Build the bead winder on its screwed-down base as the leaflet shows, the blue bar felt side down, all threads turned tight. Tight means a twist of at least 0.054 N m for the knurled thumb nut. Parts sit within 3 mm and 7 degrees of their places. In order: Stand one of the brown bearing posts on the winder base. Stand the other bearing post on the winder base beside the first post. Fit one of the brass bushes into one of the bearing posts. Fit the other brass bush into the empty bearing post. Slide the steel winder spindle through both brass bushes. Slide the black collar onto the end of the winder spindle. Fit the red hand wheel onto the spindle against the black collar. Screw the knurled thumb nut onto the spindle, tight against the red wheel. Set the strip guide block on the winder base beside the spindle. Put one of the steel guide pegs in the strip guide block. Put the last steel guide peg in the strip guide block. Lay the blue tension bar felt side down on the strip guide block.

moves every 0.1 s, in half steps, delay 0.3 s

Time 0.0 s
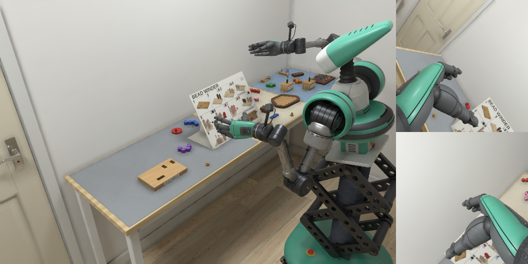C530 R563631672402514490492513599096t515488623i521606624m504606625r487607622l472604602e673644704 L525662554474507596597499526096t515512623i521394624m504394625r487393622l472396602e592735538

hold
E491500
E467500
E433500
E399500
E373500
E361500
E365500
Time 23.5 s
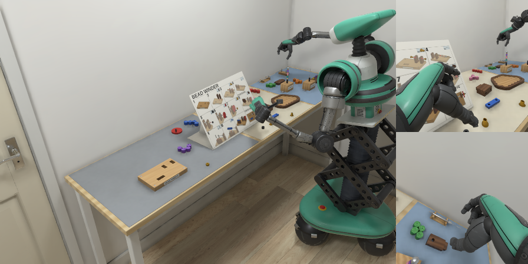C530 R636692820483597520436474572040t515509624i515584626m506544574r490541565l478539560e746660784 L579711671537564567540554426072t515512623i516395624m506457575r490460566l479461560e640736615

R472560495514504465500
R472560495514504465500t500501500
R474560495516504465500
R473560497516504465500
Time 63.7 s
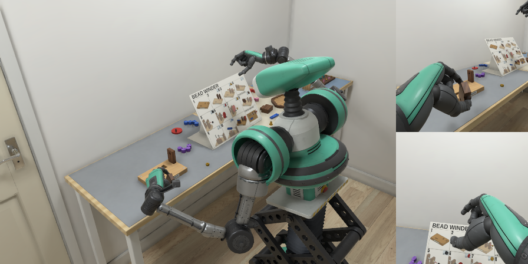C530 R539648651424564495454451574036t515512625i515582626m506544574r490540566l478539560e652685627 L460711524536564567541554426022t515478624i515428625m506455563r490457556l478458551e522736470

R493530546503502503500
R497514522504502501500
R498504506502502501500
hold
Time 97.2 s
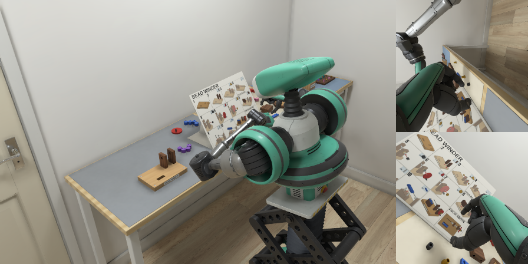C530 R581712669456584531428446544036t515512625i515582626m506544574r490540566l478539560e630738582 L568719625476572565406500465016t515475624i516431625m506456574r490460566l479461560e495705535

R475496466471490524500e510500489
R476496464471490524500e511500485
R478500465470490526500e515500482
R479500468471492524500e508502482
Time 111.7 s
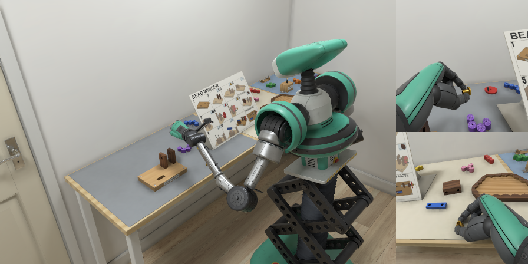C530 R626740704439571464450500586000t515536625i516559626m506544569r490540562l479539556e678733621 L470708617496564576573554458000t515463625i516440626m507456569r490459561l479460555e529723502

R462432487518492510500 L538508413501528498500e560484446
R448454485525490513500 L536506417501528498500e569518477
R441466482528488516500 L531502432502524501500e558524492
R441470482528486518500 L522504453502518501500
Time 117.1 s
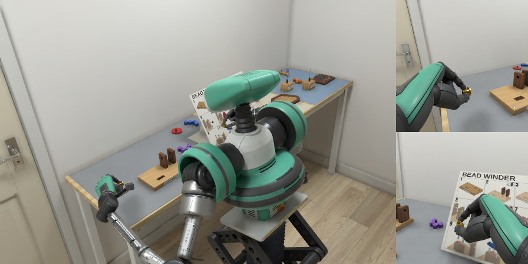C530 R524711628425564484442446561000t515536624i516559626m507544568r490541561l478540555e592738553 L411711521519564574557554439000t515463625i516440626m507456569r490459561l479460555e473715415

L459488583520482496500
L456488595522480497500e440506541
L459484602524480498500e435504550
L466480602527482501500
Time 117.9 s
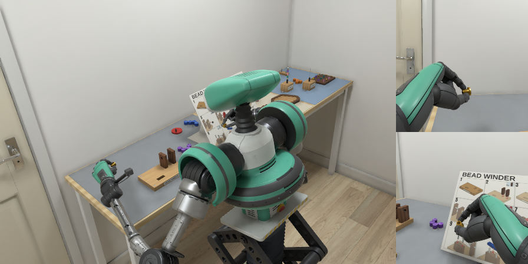C530 R524711628425564485442446561000t515536624i516559626m507544568r490541561l478540555e592738553 L399705550505544590567565464000t515463625i516440626m507456569r490459561l479460555e457718428

L549458592527516520500e557570644
L559458583526520523500
L562462572521524524500e544524614
L561472563520526523500e515504581
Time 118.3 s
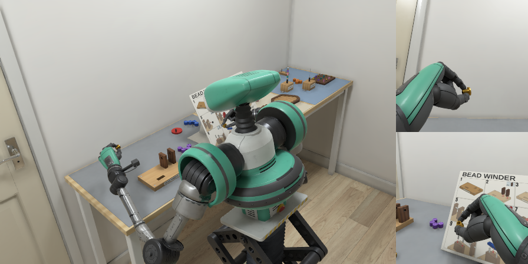C530 R524711628425564484442446561000t515536624i516559626m507544568r490541561l478540555e592738553 L402698571505526597560576477000t515463625i516440626m507456569r490459561l479460555e456728449

L559482549515528524500e489492547
L557494536509530522500e481488532
L554502522503532522500e480486523
L552512513501534522500e482486517
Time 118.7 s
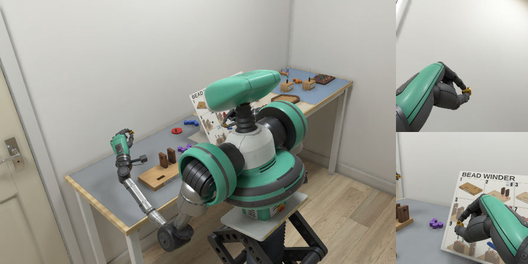C530 R524711629425564484442446561000t515536624i516559626m507544568r490541561l478540555e592738553 L415691586519513597543588480000t515463625i516440626m507456569r490459561l479460555e465735473

L549520504497534520500
L549524499493534521500
L546526494493534521500
L544526494493534521500
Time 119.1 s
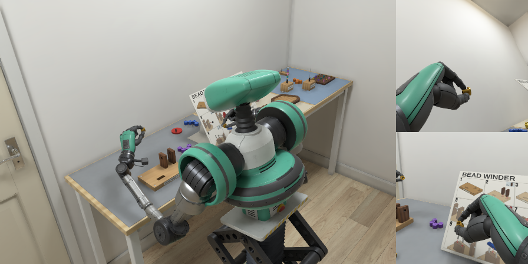C530 R524711629425564484442446561000t515536624i516559626m507544568r490541561l478540555e591738553 L427692590539514591523594475000t515463625i516441626m507456569r490459561l479460555e461732479

L541526491491532520500
L537526489489532520500
L532528486485532518500
L525526481483530520500
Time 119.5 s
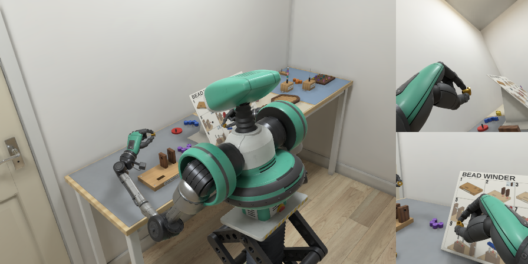C530 R524711629425564484442446561000t515536624i516559626m507544568r490541561l478540555e591738553 L438698589556525579502595468000t515463625i516440626m507456569r490459561l479460555e456729480

L517526476481530519500
L510526472481528519500
L503526467478526520500
L497528465475524519500
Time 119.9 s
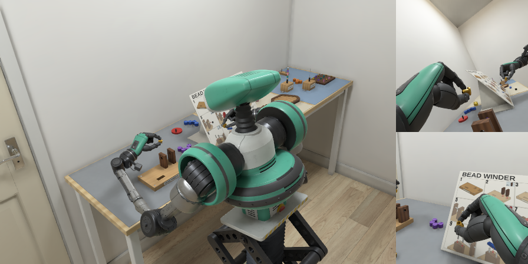C530 R524711629425564484442446561000t515536624i516559626m507544568r490541561l478540555e591738553 L444704585567541562482590460000t515463625i516440626m507456569r490459561l479460555e450725481

L490526461473522518500
L480526458471520518500
L474524453470518520500
L470526452468516519500
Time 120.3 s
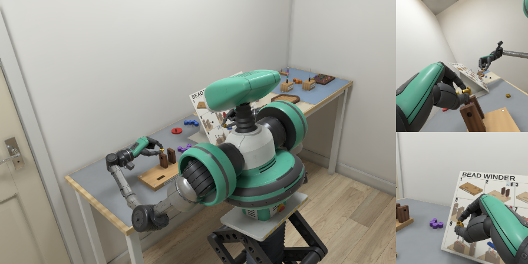C530 R524711629425564484442446561000t515536624i516559626m507544568r490541561l478540555e591738553 L445710578570559541462579451000t515463625i516440626m507456569r490459561l479460555e444719481

L466526451466514518500e467462491
L464524450466514518500
L464524450468514519500
L464526450469514517500
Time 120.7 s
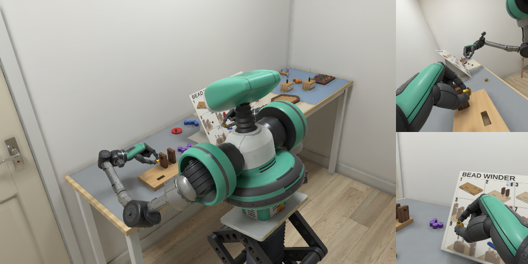C530 R524711629425564484442446561000t515536624i516559626m507544568r490541561l478540555e591738553 L439717567565574518446561442000t515463625i516440626m507456569r490459561l479460555e437713479

L464526450466514518500
L464526450466514518500e479464499
L464526450468514519500e476456496
L464528450468514519500e476454496
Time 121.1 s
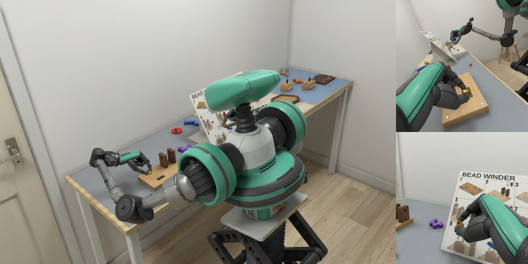C530 R524711629425564484442446561000t515536624i516559626m507544568r490541561l478540555e592738553 L432723556555583494434539436000t515463625i516440626m507456569r490459561l479460555e432706478

L465528448468514519500e477454499
L466530451469512517500e483460501
L471530461474510514500e488470504
L480532472482508511500e496486507
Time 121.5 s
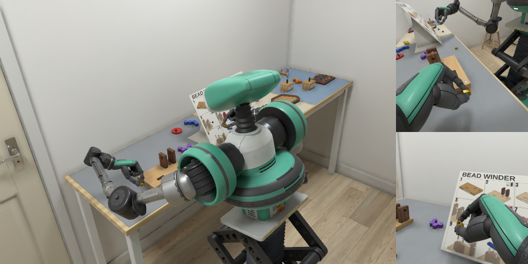C530 R524711628425564484442446561000t515536624i516559626m507544568r490541561l478540555e592738553 L424729545542585469424515437000t515463625i516440626m507456569r490459561l479460555e428698478

L491532484
L499526496
L502518501
hold
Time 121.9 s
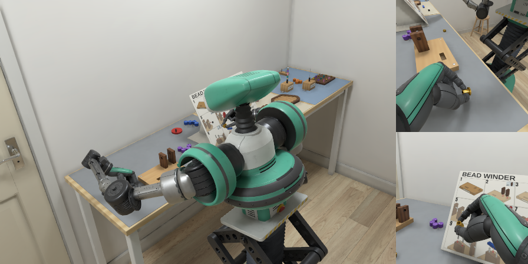C530 R524711629425564484442446561000t515536624i516559626m507544568r490541561l478540555e592738553 L418736537532582453419498441000t515463625i516440626m507456569r490459561l479460555e425692478

L500500500
hold
Lt501496499i500503499
Lt500499500i500501500
Lt500501500i500499500
Lt500501500i500499500
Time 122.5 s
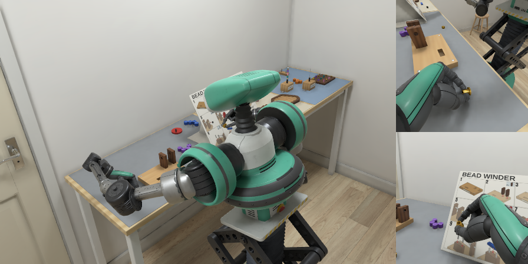C530 R524711629425564484442446561000t515536624i516559626m507544568r490541561l478540555e592738553 L418739537532582453419498441000t515463625i516440626m507456569r490459561l479460555e426693479

Lt500502500i500498500
Lt500503500i500497500
Lt500507500i499494500m500500501r500500501l500500501
Lt500507500m500500502r500500502l500500502
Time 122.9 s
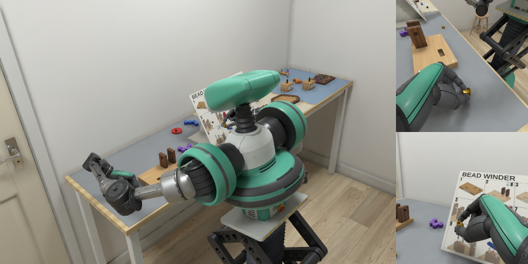C530 R524711629425564484442446561000t515536624i516559626m507544568r490541561l478540555e592738553 L418738537532582453419498441002t515465625i516439626m507456569r490459561l479460555e426693479

Lm500501503
Lm500501503r500500502l500500502
Lm500500502r500500502
Lm500500502r500500502
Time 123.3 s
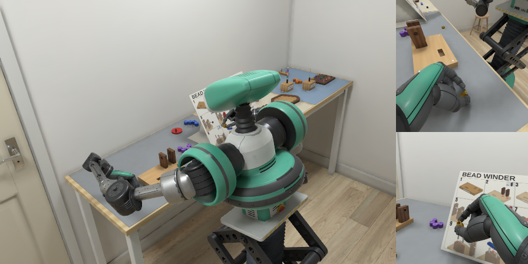C530 R524711629425564484442446561000t515536624i516559626m507544568r490541561l478540555e592738553 L418738537532582453419498441010t515470625i515434626m507456569r490459562l478460556e426693479

Lr500500502l501500501
Lm499500502
L500496500497500501500t500501499r500501501
L497478501495496503500t500502499i500499499r500501501l500501501
L495462503492492506500
L491462503488484511500
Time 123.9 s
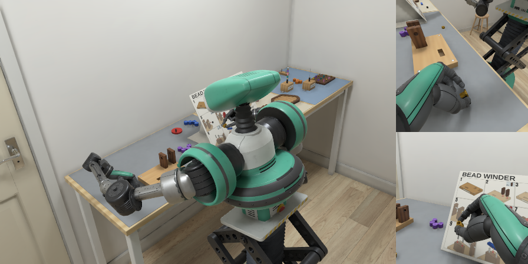C530 R524711629425564484442446561000t515536624i516559626m507544568r490541561l478540555e592738553 L418738537532582453419498441013t515473625i515433626m507457573r490459565l479460559e426693479

L489476503482478517500i500499500
L486484504477476518500
L484486503477476520500
L484486505477476518500
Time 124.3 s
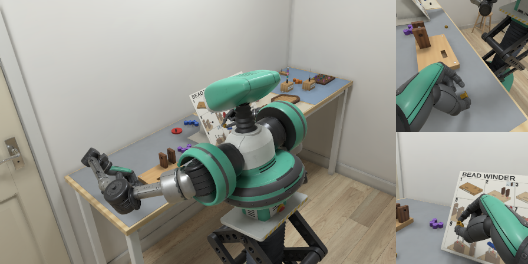C530 R524711629425564484442446561000t515536624i516559626m507544568r490541561l478540555e592738553 L417733537531581450423491437015t515475624i515432625m506457574r490460566l478461560e425691478

L484486503477474518500
L484486505477474520500
L484488503477474520500
L484486503479474518500
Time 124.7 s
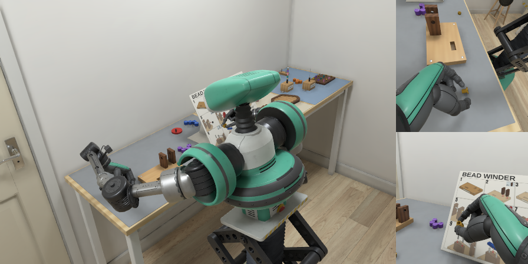C530 R524711629425564484442446561000t515536624i516559626m507544568r490541561l478540555e592738553 L414730537531576442437471428015t515475624i515432625m506457574r490460566l478461560e424688478

L484486503481474519500
L484486503481474519500e497478503
L484488503481472519500
L482488502482472521500
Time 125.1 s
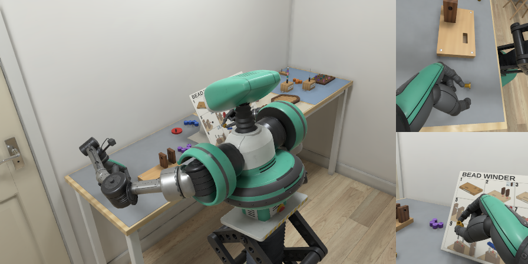C530 R524711629425564484442446561000t515536624i516559626m507544568r490541561l478540555e592738553 L411727538533570436456451424015t515475624i515432625m506457574r490460566l478461560e423685480

L484490503483472520500
L482488502485472520500
L482490502487470521500
L483490501489470521500
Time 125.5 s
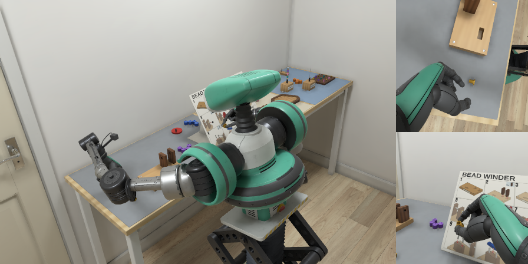C530 R524711629425564484442446561000t515536624i516559626m507544568r490541561l478540555e591738553 L408724539537565434479436426015t515475624i515432625m506457574r490460566l478461560e423681480

L485490501489470521500
L485490501489470521500
L484490503490470522500
L483490501490470522500
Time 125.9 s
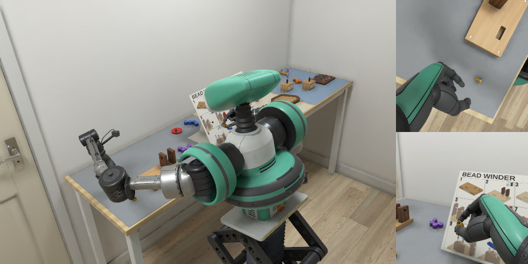C530 R524711629425564484442446561000t515536624i516559626m507544568r490541561l478540555e591738553 L404722539541564436504428431015t515475624i515432625m506457574r490460566l478461560e422679480

L483490501493470521500
L485492501495468521500
L485492501495468521500
L484492499497468522500
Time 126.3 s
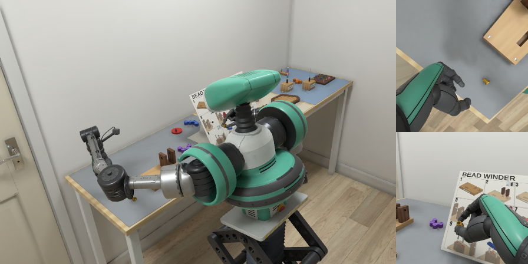C530 R524711629425564484442446561000t515536624i516559626m507544568r490541561l478540555e591738553 L401720540545566440530426440015t515475624i515432625m506457574r490460566l478461560e422677479

L483490501497470522500
L483490501499470523500e496486486
L485492501501468523500
L485494499501468522500
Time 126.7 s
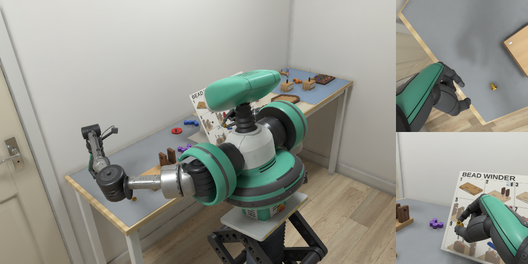C530 R524711629425564484442446561000t515536624i516559626m507544568r490541561l478540555e591738553 L398719540548571448554430453015t515475624i515432625m506457574r490460566l478461560e421676477

L485492499503468522500
L485492499505470523500
L485494499505470523500
L485494499506470521500
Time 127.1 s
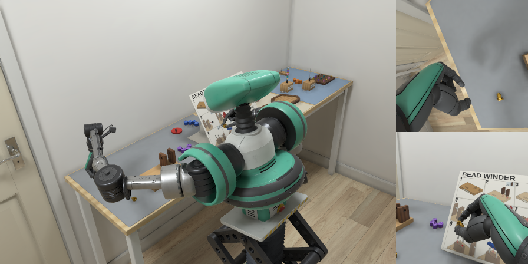C530 R524711629425564484442446561000t515536624i516559626m507544568r490541561l478540555e592738553 L394718541546579459573440468015t515475624i515432625m506457574r490460566l478461560e421674474

L485496499508470522500
L487496500509470522500
L487496500509470522500
L485494499511470523500
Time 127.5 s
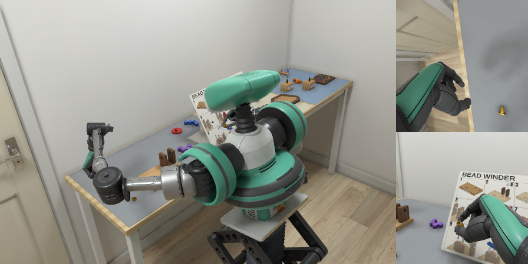C530 R524711629425564484442446561000t515536624i516559626m507544568r490541561l478540555e592738553 L391717541541587472587454484015t515475624i515432625m506457574r490460566l478461560e420674471

L485496499514470522500
L486498497514472522500
L487500500514472520500
L487500500516472520500
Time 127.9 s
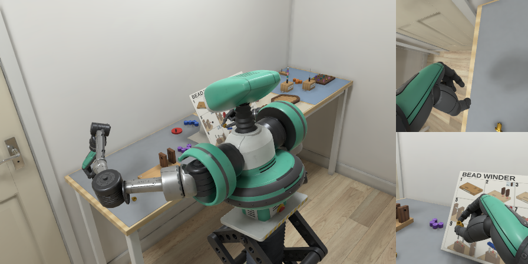C530 R524711629425564484442446561000t515536624i516559626m507544568r490541561l478540555e592738553 L388716542531594486595469501015t515475624i515432625m506457574r490460566l478461560e420674467

L487500500518472521500e501500484
L488502498518474521500e502502482
L488502498518474521500e502502482
L488504498520474522500
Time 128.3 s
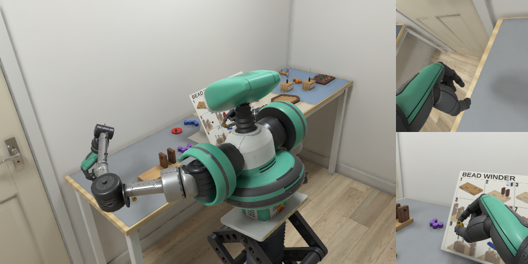C530 R524711629425564484442446561000t515536624i516559626m507544568r490541561l478540555e592738553 L384716542518598502597482519015t515475624i515432625m506457574r490460566l478461560e420675464

L487502500521476520500
L487504500521476520500
L489504501523476520500
L489504501522476522500
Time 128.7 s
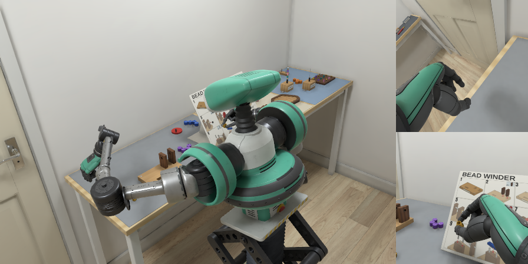C530 R524711628425564484442446561000t515536624i516559626m507544568r490541561l478540555e591738553 L381717543501599517593493535015t515475624i515432625m506457574r490460566l478461560e421676460

L489504501521476520500
L492504499516482516500
L496502501511488510500
L496500499
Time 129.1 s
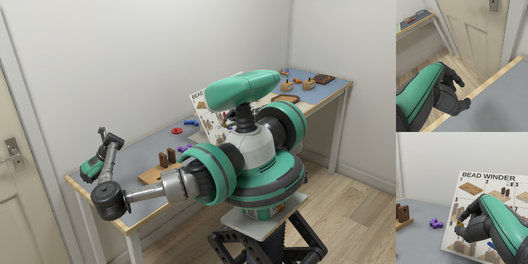C530 R524711628425564484442446561000t515536624i516559626m507544568r490541561l478540555e592738553 L378717543483594531586499550015t515475624i515432625m506457574r490460566l478461560e421678457

hold
hold
hold
L500500500500498500500 B497499500
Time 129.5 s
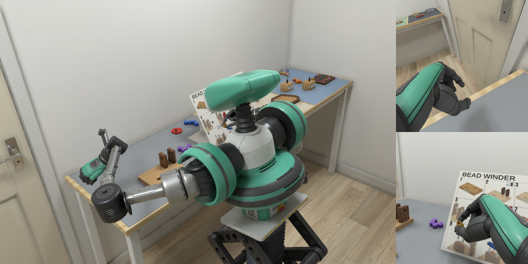C530 R524711629425564484442446561000t515536624i516559626m507544568r490541561l478540555e592738553 L376718544473589537581501559015t515475624i515432625m506457574r490460566l478461560e422679457

B490494500
B479488500
B468482500
B458478500
B452474500
